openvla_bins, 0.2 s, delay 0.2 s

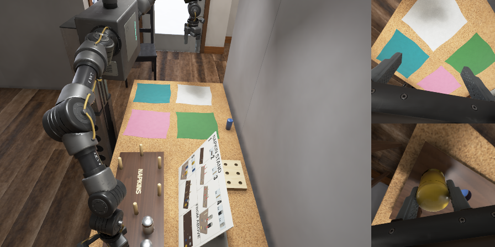R -240 432 795, -7 76 65, -73 -48 48, 49. L 34 -479 1415, -7 76 65, 53 58 -62, 110. Base. Camera 934, 6 -76 -65

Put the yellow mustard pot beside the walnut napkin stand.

128 131 130 128 128 128 91 128 128 128 128 128 128 255 128 128 128
